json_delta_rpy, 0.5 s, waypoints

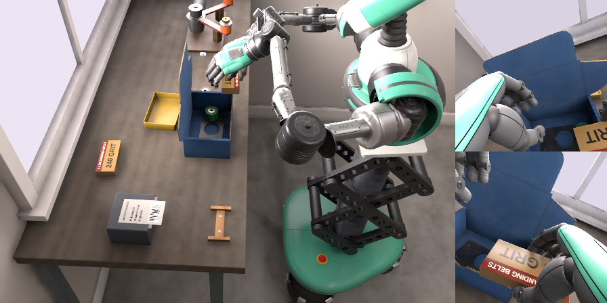R 482 -115 1004, 14 35 -93, 99 4 16, 53, tips 15 11 124, 21 79 125, 4 79 125, -13 79 122, -27 80 109. L 502 1 1090, 20 -20 -96, -96 -25 -15, 31, tips 15 -24 124, 21 -70 125, 4 -71 125, -13 -70 122, -27 -73 109. Base. Camera 444 1022 1905, 3 -66 -75, -100 -5 1

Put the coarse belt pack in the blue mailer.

{"right": {"position": {"x": 33.0, "y": 88.3, "z": -6.7}, "rotation": {"roll": 0.4, "pitch": 0.1, "yaw": -3.5}, "grip": 0.41, "thumb": {"thumb_x": -0.5, "thumb_y": 19.1, "thumb_z": -2.1}, "index": {"index_x": 0.4, "index_y": -9.3, "index_z": -0.3}, "middle": {"middle_x": 0.9, "middle_y": -5.7, "middle_z": -1.5}, "ring": {"ring_x": 0.0, "ring_y": -1.2, "ring_z": -0.1}, "little": {"little_x": 0.3, "little_y": -1.3, "little_z": 0.1}}, "left": {"position": {"x": 69.8, "y": 1.3, "z": 86.2}, "rotation": {"roll": 2.8, "pitch": 0.9, "yaw": -11.5}, "thumb": {"thumb_x": -0.3, "thumb_y": 0.1, "thumb_z": 0.5}, "index": {"index_x": 0.0, "index_y": 0.9, "index_z": -0.2}, "middle": {"middle_x": 0.0, "middle_y": 1.7, "middle_z": -0.6}, "ring": {"ring_x": 0.0, "ring_y": 0.4, "ring_z": 0.0}, "little": {"little_x": 0.0, "little_y": 0.3, "little_z": 0.0}}, "base": {"forward": -0.3, "left": -0.1, "turn_left": 0.0}}
